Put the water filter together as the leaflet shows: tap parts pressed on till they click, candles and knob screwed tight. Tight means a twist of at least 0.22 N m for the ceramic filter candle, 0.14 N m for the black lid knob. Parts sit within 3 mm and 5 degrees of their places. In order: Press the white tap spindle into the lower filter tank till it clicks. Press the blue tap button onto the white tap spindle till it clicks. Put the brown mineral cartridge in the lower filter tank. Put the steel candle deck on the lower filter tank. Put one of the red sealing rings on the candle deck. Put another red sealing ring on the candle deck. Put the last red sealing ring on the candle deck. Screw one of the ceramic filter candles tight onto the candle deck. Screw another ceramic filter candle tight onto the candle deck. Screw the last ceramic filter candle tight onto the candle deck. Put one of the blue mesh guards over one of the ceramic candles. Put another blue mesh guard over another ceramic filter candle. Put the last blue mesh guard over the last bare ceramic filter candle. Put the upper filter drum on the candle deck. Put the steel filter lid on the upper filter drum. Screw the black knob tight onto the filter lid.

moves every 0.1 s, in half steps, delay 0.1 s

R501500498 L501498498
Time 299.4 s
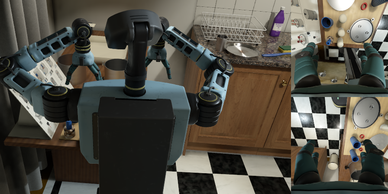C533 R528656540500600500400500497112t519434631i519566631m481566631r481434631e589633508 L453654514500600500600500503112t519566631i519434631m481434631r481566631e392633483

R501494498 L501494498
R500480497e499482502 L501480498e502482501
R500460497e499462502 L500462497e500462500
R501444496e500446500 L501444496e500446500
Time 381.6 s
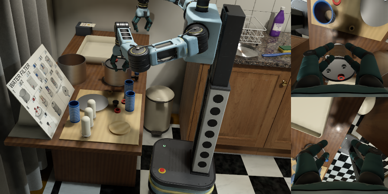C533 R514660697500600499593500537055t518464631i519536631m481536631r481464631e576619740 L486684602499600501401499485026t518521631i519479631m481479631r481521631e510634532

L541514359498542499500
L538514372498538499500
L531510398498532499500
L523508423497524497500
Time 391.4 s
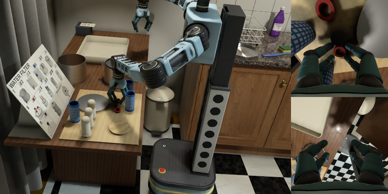C533 R514660697500600499593500537055t518464631i519536631m481536631r481464631e576619740 L485715573500600500403500524024t518520631i519480631m481480631r481520631e525641511

Lt500494500i500505500m500505500r500495500
Lt500494500i500505500m500505500r500495500
Lt500494500i500505500m500505500r500495500
Lt500498500i500505500m500501500r500495500
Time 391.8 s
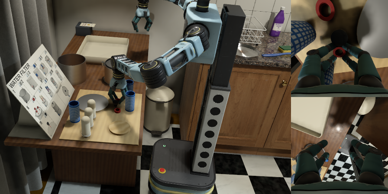C533 R514660697500600499593500537055t518464631i519536631m481536631r481464631e576619740 L485715573500600500403500524010t518512632i519486631m481486631r481514631e525640511

Li500501500r500495500
Lt500495498i500505498m500506498r500496498
L501490498t500494497i500506497m500508497r500495497
L503468500
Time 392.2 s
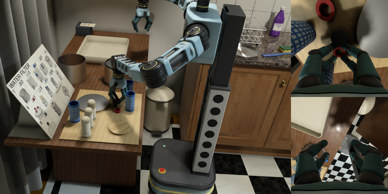C533 R514660697500600499593500537055t518464631i519536631m481536631r481464631e576619740 L485715573500600500403500524007t518510632i519488632m481486632r481511632e525640511

L501438498t500496499r500495498
L503412500t500497499
L502394504500502500500
L502386510500506500500
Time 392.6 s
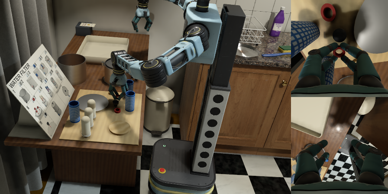C533 R514660697500600499593500537055t518464631i519536631m481536631r481464631e576619740 L485707573499600500403500524004t519509631i519489631m481488631r481511631e525638509

L503392531501518498500
L506408560501536498500
L509432594498556499500
L510452621498570499500
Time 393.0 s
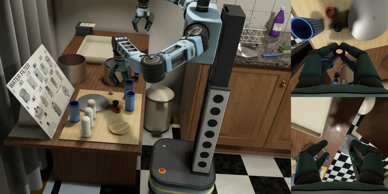C533 R514660697500600500593500537055t518464631i519536631m481536631r481464631e576619740 L486689578500600500405499532004t519509631i519489631m481488631r481511631e523633510

L513472639500580500500
L514486648500586500500
L517494650502588501500
L517498650502588501500
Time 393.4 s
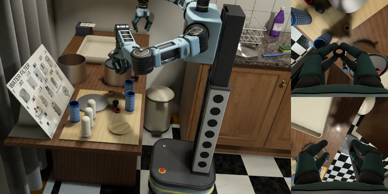C533 R514660697500600500593500537055t518464631i519536631m481536631r481464631e576619740 L488683599500600499427501569004t519509631i519489631m481488631r481511631e512633527

L516500645502584501500
L514500632502578501500
L511502611502566501500
L510502584503550500500
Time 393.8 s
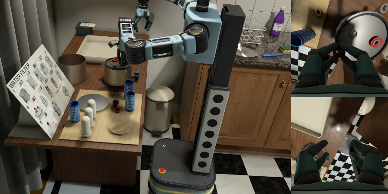C533 R514660697500600500593500537055t518464631i519536631m481536631r481464631e576619740 L490683623500600499468501595004t519509631i519489631m481488631r481511631e506632549

L507500556504534501500
hold
hold
L500500500502502501500
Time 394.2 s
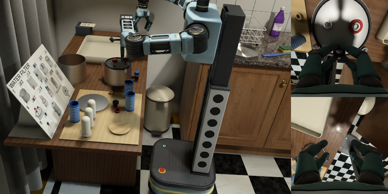C533 R514660697500600499593500537055t518464631i519536631m481536631r481464631e576619740 L491684635500600499491501600004t519509631i519489631m481488631r481511631e505632560

L501500498
hold
hold
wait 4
L500506497m501506498r501494498
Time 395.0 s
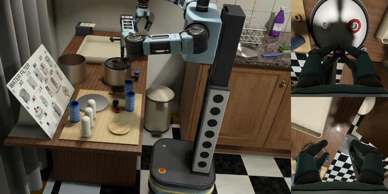C533 R514660697500600499593500537055t518464631i519536631m481536631r481464631e576619740 L491684635500600500492500600004t519509631i519489631m481488631r481511631e505632560

L500512497
L500520497
L501522496
L501524496
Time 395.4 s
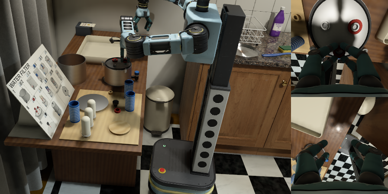C533 R514660697500600499593500537055t518464631i519536631m481536631r481464631e576619740 L491686635500600500492500600004t519509631i519489631m481488631r481511631e505632560

L501524498
L501516498
hold
L503502497
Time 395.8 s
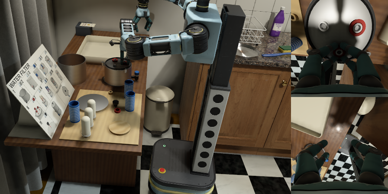C533 R514660697500600499593500537055t518464631i519536631m481536631r481464631e576619740 L491690635500600500492500600004t519509631i519489631m481488631r481511631e506634560

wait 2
Lt499498499i501504498m501504498r501496498
Lt500499500i500501500m500501500r500499500
Lt500501500i500499500m500499500r500501500
Lt500503500i500497500m500497500r500503500
Lt500505500i500495500m500495500r500505500
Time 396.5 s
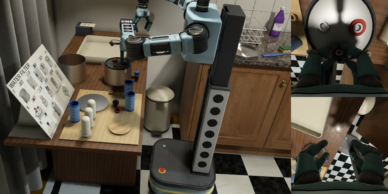C533 R514660697500600499593500537055t518464631i519536631m481536631r481464631e576619740 L491690635500600500492500600005t519509631i519488631m481488631r481511631e506634560

Lt500512500i500490500m500490500r500510500
L501500498t500512500m500489500r500511500
Lt499511500i500496500m500490500r500510500
L501496498t499507500m500493500r500507500
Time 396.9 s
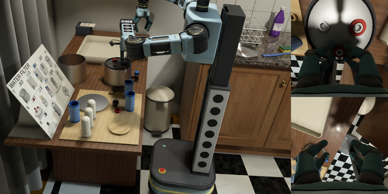C533 R514660697500600499593500537055t518464631i519536631m481536631r481464631e576619740 L491690635500600500492500600023t519519631i519480631m481480631r481519631e506634560

L501478498m500497500r500503500
L501458493t500496499i500505499m500506499r500494499
L500444466500498500500t500493499m500509499r500491499
L500444432500496500500t500496500i500499500m500504500r500497500
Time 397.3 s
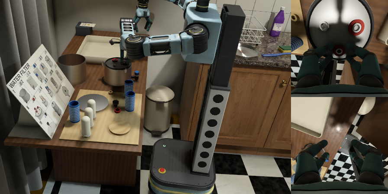C533 R514660697500600499593500537055t518464631i519536631m481536631r481464631e576619740 L491687635500600500492500600029t518525631i519480631m481475631r481524631e506633559

L497458398500496500500i500502500m500503500r500497500
L497474374500494500500i500496501m500498501r500502501
L494490359498494499500
L496500350498492499500
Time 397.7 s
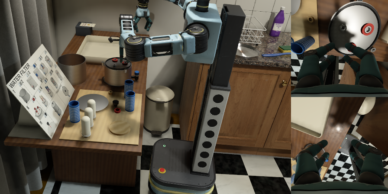C533 R514660697500600499593500537055t518464631i519536631m481536631r481464631e576619740 L490680622499600501490499599023t518521631i519482631m481481631r481519631e506630546

L497506346498492499500
L498510344498492499500
L498514344498492499500
L496516344498492499500
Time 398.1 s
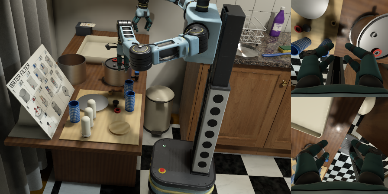C533 R514660697500600499593500537055t518464631i519536631m481536631r481464631e576619740 L489680597499600501486499599026t518521631i519479631m481479631r481520631e513630524

L496516344498492499500
L494518346498494499500
L496530353498494499500
L497548367498494499500
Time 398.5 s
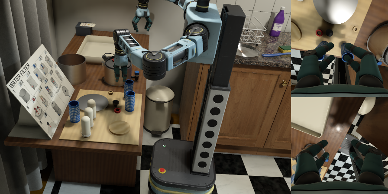C533 R514660697500600499593500537055t518464631i519536631m481536631r481464631e576619740 L487682575499600501482499598026t518521631i519479631m481479631r481520631e526629505

L500570398
L500586429497496500500
L502584460
L501570480
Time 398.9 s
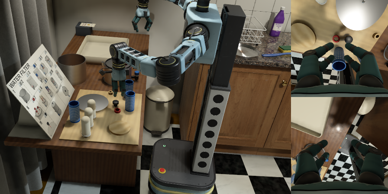C533 R514660697500600499593500537055t518464631i519536631m481536631r481464631e576619740 L486693553500600501479499598026t518521631i519479631m481479631r481520631e538629497

L502544491e499506502
Le496498502
hold
L503500500
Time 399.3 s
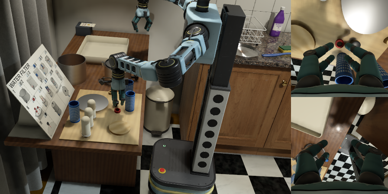C533 R514660697500600500593500537055t518464631i519536631m481536631r481464631e576619740 L486702551500600500478500598026t518521631i519479631m481479631r481520631e538630497

hold
hold
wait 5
L502520501500494500500t500499500i500503499m500503499r500497499
L502538501500488500500t500497499i500506498m500507498r500493498
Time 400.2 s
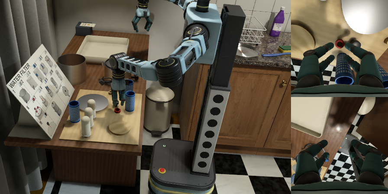C533 R514660697500600500593500537055t518464631i519536631m481536631r481464631e576619740 L486702551500600500478500598026t518521631i519479631m481479631r481520631e538630497

L502552501500488500500t500499500i500503499m500503499r500497499
L502552501500490500500t500497499i500505499m500505499r500495499
L503548500t500500501i500498501m500497501r500503501
L503540500m500497501
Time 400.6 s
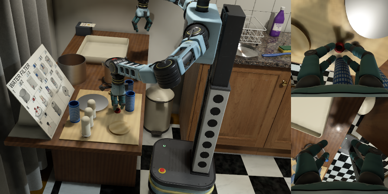C533 R514660697500600500593500537055t518464631i519536631m481536631r481464631e576619740 L486710551500600500472500596019t518518630i519484630m481484630r481516630e537632498

L503526500
hold
hold
L503500500t500495500i500504500m500504500r500496500
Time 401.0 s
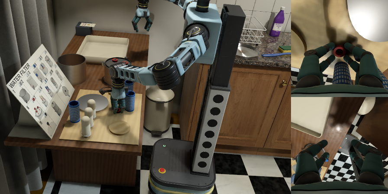C533 R514660697500600500593500537055t518464631i519536631m481536631r481464631e576619740 L486715551500600500471500596022t518519631i519481631m481481631r481519631e536634499

hold
Lt500495500i500504500m500504500r500495500
Lt500495500i500504500m500504500r500495500
Lt500495500i500504500m500504500r500496500
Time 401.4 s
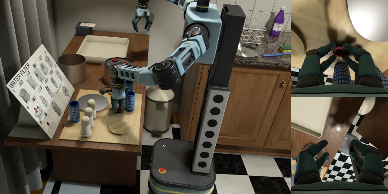C533 R514660697500600500593500537055t518464631i519536631m481536631r481464631e576619740 L486715551500600500471500596013t518514631i519485631m481485631r481515631e536634499

Lt500495500i500504500m500504500r500495500
Lt500494500i500499500m500505500r500495500
Lt500498500i500501500m500501500r500499500
Lt500496498i500506498m500506498r500495498
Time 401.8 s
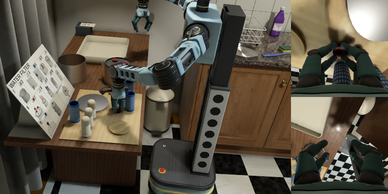C533 R514660697500600500593500537055t518464631i519536631m481536631r481464631e576619740 L486715551500600500471500596007t518510632i519487631m481487632r481512631e536634499

Lm500506497r500495497
Lt500495497i500508497m500508497r500493497
Lt500495498i500507498r500494498
hold
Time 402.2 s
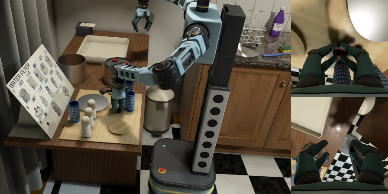C533 R514660697500600500593500537055t518464631i519536631m481536631r481464631e576619740 L486715551500600500471500596005t519508631i519488631m481488631r481510631e536634499

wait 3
L502498501
hold
hold
L502474501
L501446498
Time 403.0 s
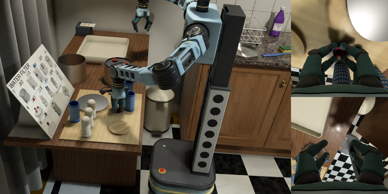C533 R514660697500600500593500537055t518464631i519536631m481536631r481464631e576619740 L486715551500600500471500596004t519508631i519488631m481488631r481510631e536634499

L501410498
L502388501
L500380516500496500500
L496386536500490500500
